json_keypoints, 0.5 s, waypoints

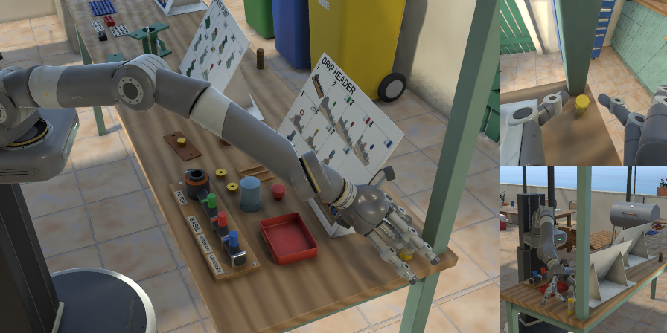R 961 -330 84, 82 -2 -58, 0 -100 5, 52, tips 0 -39 176, 30 123 158, 0 37 178, -30 125 156. Base. Camera 584 -1206 942, 3 80 -60, 100 -5 -1
{"arm": {"points": [863.3, -327.0, 152.9, 961.2, -293.7, 82.1, 961.6, -365.9, 85.5], "thumb": [0.0, -39.0, 175.7], "index": [30.3, 123.3, 158.3], "middle": [0.0, 36.6, 178.1], "ring": [-30.3, 125.1, 156.4]}, "base": [0.0, 0.0, 0.000]}

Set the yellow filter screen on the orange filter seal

{"arm": {"points": [863.2, -327.0, 134.7, 961.3, -293.6, 64.1, 961.6, -366.0, 67.5], "thumb": [0.0, -39.2, 176.0], "index": [30.3, 125.1, 157.2], "middle": [0.0, 37.0, 177.7], "ring": [-30.3, 125.2, 156.3]}}
